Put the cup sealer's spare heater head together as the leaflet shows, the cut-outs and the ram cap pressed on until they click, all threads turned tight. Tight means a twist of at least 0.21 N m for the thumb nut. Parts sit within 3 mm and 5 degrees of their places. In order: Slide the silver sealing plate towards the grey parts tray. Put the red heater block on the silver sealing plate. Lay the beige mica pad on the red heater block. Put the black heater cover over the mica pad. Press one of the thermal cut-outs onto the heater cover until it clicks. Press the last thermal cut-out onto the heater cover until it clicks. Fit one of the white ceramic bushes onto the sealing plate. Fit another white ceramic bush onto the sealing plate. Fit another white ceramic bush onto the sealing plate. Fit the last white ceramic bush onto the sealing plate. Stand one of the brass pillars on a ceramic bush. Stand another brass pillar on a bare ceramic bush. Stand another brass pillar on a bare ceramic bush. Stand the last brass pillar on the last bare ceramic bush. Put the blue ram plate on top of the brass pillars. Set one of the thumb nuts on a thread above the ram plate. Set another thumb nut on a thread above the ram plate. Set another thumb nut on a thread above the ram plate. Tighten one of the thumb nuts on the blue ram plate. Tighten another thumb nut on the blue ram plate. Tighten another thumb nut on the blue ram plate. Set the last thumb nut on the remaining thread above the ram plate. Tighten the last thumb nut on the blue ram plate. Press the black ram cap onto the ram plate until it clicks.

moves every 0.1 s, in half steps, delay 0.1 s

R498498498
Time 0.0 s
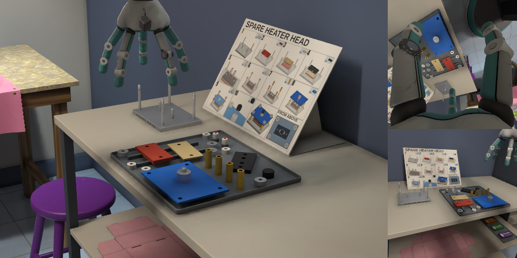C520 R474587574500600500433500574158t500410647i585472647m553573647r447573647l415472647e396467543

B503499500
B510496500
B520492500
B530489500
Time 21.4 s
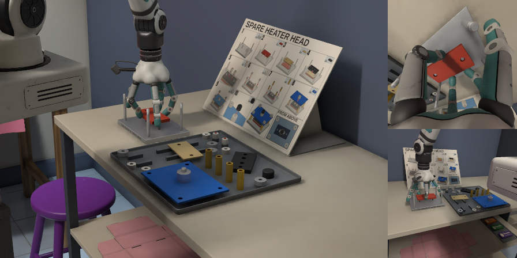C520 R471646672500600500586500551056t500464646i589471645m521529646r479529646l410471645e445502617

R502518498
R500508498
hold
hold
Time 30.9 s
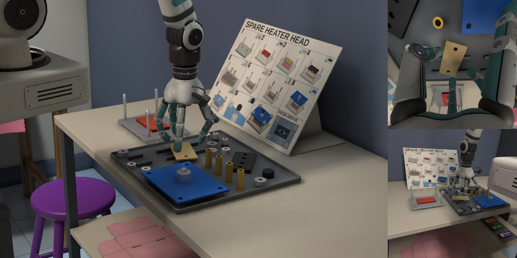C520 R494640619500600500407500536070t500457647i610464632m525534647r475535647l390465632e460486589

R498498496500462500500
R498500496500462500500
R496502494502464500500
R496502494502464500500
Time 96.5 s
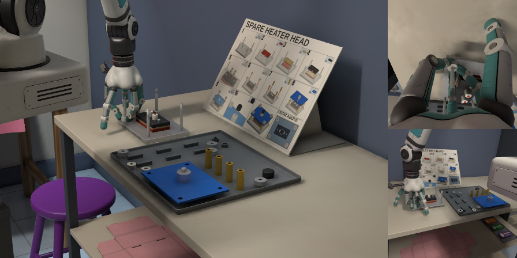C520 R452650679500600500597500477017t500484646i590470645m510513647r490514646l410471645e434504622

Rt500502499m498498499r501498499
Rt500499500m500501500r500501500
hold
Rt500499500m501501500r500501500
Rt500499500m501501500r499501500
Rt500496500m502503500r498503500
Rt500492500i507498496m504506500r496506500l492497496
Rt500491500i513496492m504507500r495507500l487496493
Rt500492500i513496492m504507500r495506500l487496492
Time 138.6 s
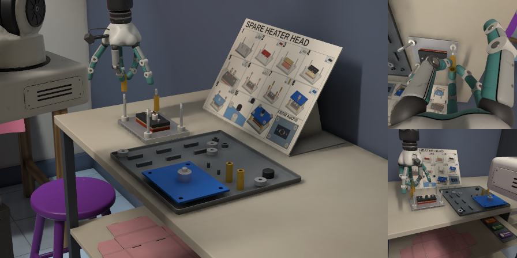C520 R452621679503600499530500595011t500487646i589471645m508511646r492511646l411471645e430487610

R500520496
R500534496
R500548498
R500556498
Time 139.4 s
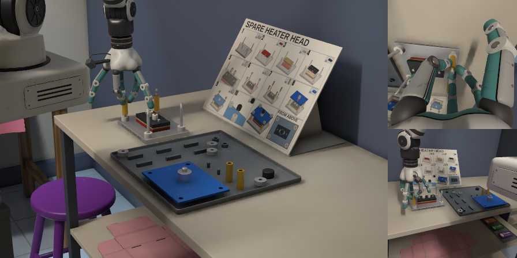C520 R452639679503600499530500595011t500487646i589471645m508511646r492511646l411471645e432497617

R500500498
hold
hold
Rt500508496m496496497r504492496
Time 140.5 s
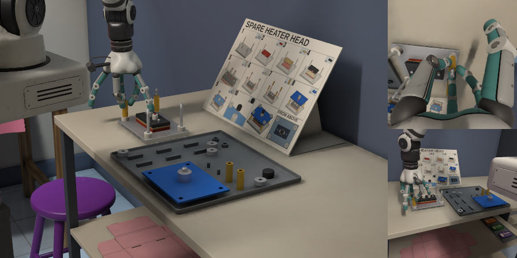C520 R452639679503600499530500595016t500484647i589471645m509513646r490513647l411471645e432497618

Ri503499499m501502500l497499499
Ri510496494l488496493
R500494496i513496492l484495490
R500474498i513496492m501501501l485495489
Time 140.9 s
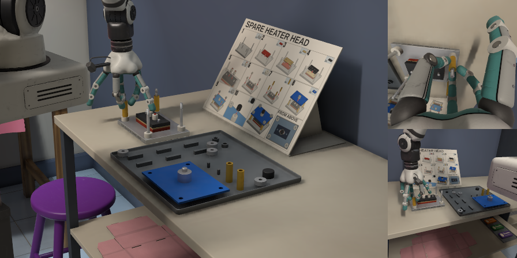C520 R452639679503600499530500595021t500481647i597468640m510515646r489515647l400468640e432497618

R502450494i514496491l489496491
R515436477i510497493l496499496
R529436456i507498495l497499497
R546452431
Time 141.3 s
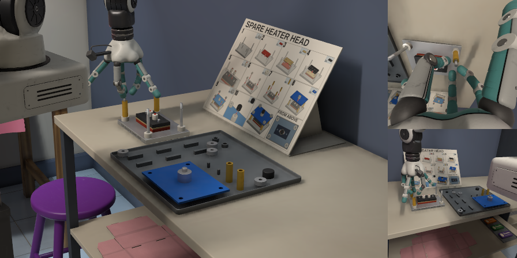C520 R455628675503600499530500595022t500481647i612464630m511515647r489515647l394466635e432489610

R559474412
R564488404i501499498
R564494404i502499498
R564496404500500500500i503499497
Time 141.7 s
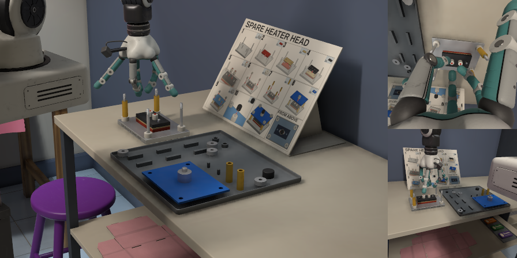C520 R469624656502600500530500595022t500481647i610464631m511515647r489515647l395466636e438482599

R565498406
R565500406i502500498
R562504404
R564504404500500502500
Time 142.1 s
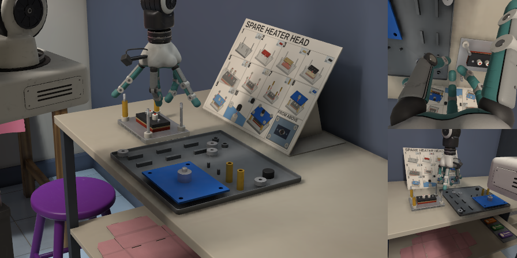C520 R483625636502600500530499595022t500481647i611464631m511515647r489515647l395466636e445478590

R564506404i503499497
R564508404
R563508406
R563510406i502499498
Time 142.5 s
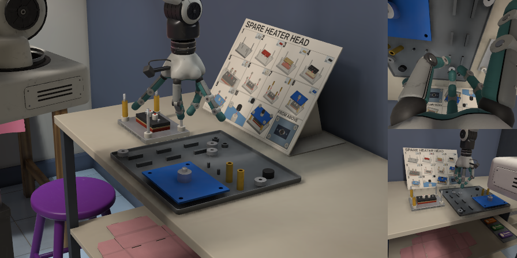C520 R497626616501600501530499595022t500481647i612464630m511515647r489515647l395466636e453478581

R564512404
R564514404
R563516408i500500499
R557518416
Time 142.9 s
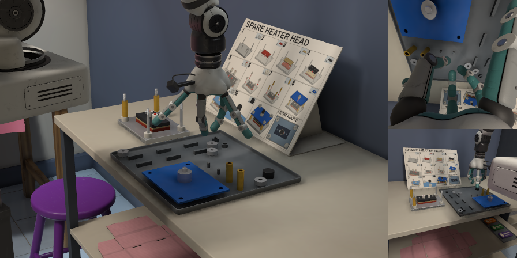C520 R511630597500600501530499595022t500481647i613463629m511515647r489515647l395466636e462481573

R552520427500502500500
R537522446i503499497
R522520465498500500500i504499496
R509510483
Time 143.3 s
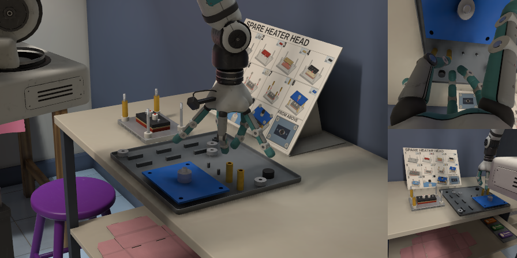C520 R520634585499600501531500595022t500481647i610464632m511515647r489515647l395466636e470485568

hold
hold
hold
hold
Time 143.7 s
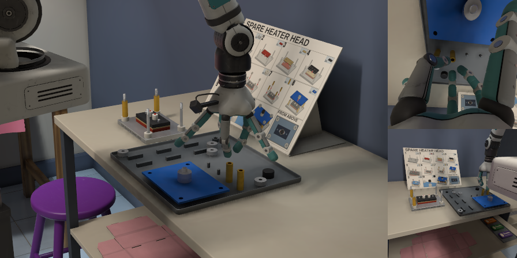C520 R520635584500600500530500595022t500481647i610464632m511515647r489515647l395466636e470485568

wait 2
R498514500
R500528500
R500532500
R500528500
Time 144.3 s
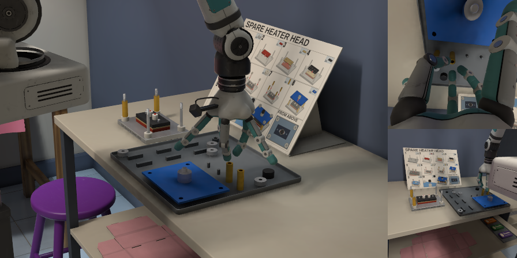C520 R521639584500600500530500595022t500481647i610464632m511515647r489515647l395466636e473488569

R498526498
R498522498
R498512498
hold
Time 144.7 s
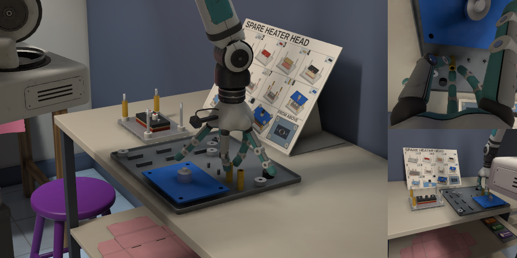C520 R521644584500600500530500595022t500481647i610464632m511515647r489515647l395466636e476491570

hold
hold
Rt500502500i503499497m499498500r502498500l492497493
Rt500505500m497496500r503495500
Rm497495500r503495500
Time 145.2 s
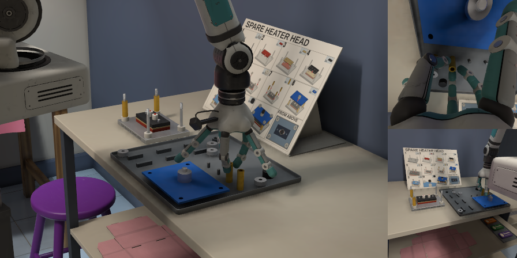C520 R520644584500600500530500595020t500482647i610464632m511515647r490514647l392465634e476491570

Rt500505500m496495499r504495499l497499497
Rt500501500m496495499r501499499
Rt500503498i502499498m498497498r503496498
Rt500510494i500499500m495493495r506492495l503501502
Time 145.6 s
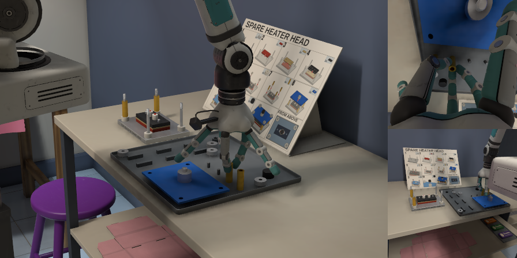C520 R520644584500600500530500595013t500485647i610464631m508511647r491512647l388463629e476491570

Rt500513493i496501503m494492494r507490494l506502505
R500498500t500512493i494502505l506502505
R500490500i494502505l506502505
R498480500i494502505r506490494l506502505
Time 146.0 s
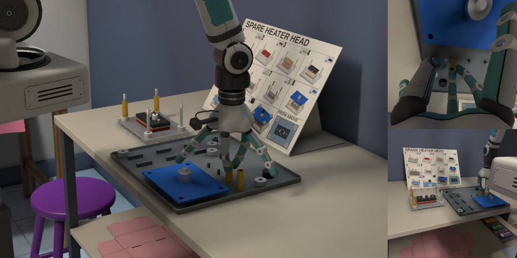C520 R521644585500600500530500595011t500486646i606465635m508510646r492511647l393465634e475491570

R494468508i494502505l506502504
R489458523l506502504
R481454549l506502504
R472456574r506489493l506502504
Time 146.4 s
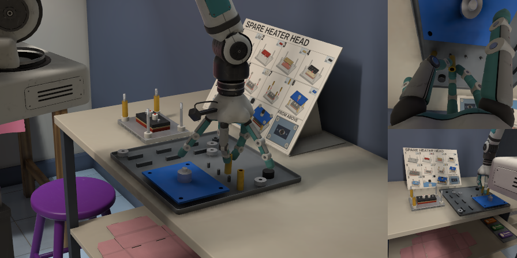C520 R519637588500600500530500595010t500487646i600467640m508510646r492511647l400467639e470486571

R467458588l507502504
R465460592l507502504
R464462594t500512493m493491494r507488492l505502503
R464464594t500514492m492490493r508487492l504502502
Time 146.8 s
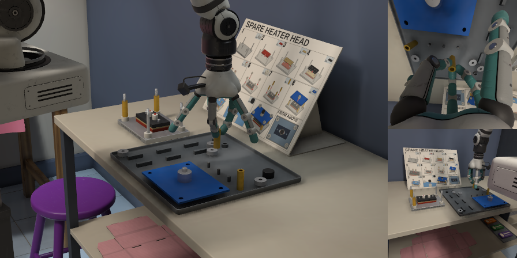C520 R512629607500600499531500595010t500487646i600467640m508510646r492511647l408470644e461482579

R466464596t500515491m491489492r508486491
R466464596
R464466594m492490492
R464468594t500513492m493492494r507488492
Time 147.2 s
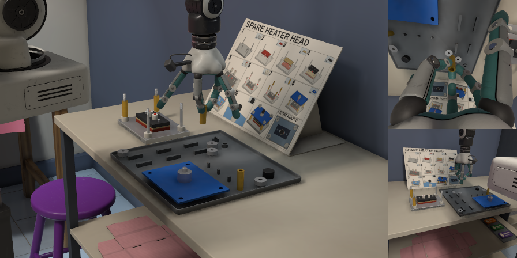C520 R504621628500600499530501595010t500487646i600467640m507510646r492510647l411471645e453480586

R464472596t500515491m493490493r508487491
R466474596t500511494m495493495r506489493l501500500
R467480588
R470488576t500512493m494493495
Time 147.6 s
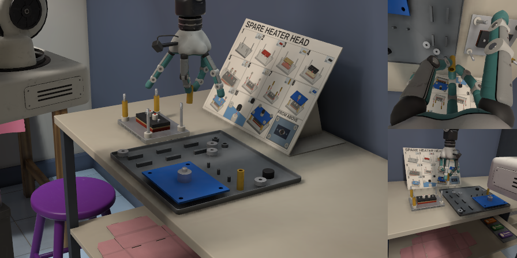C520 R496616649500600499530501595010t500486646i600467640m508510646r492510647l411471645e448482594

R479498553l499500500
R488504533t500511494m494494496
R495504514
R498500502502500500500
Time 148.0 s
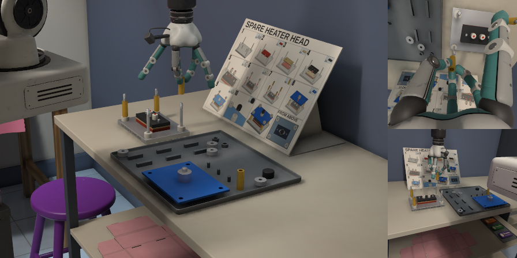C520 R492616660500600499531501595010t500486646i600467640m507510646r492510647l411471645e448485598

hold
hold
hold
R500498498
hold
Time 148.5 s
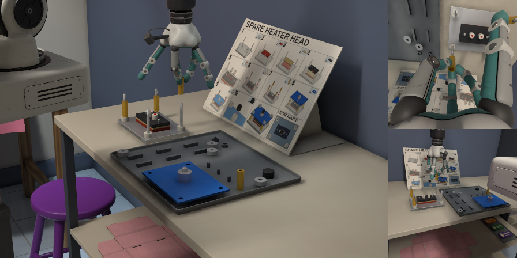C520 R491616660500600500531500595010t500486646i600467640m507510646r492510647l411471645e447485598

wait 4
R500514498500500498500
R500528500500500496500
R500530500
R502520498500500498500
